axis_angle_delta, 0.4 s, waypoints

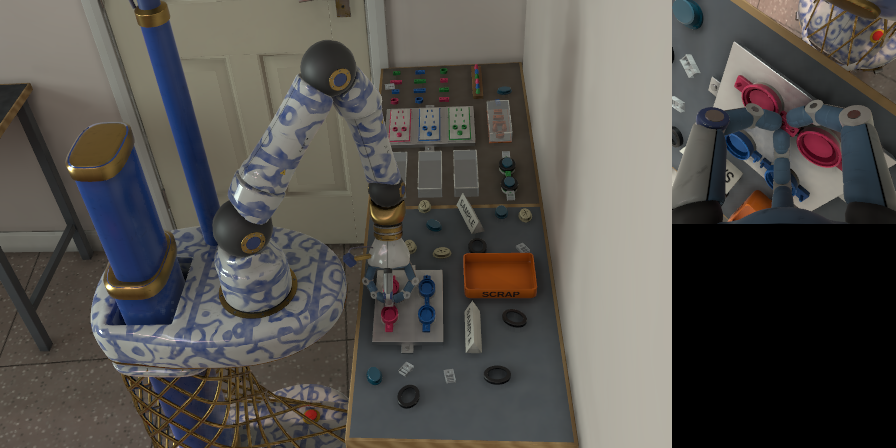R 316 59 782, -1 -42 -91, -1 91 -42, 10, tips 0 -11 130, 13 4 131, -13 4 131. Base. Camera 447 -1066 2035, -14 73 -67, 99 10 -11

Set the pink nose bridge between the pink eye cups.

position: 0.0 0.0 -0.1; gripper: 1.2; thumb: 0.0 -0.2 0.0; index: 0.1 0.1 0.0; middle: -0.1 0.1 0.0
base: 0.0 0.0 0.0
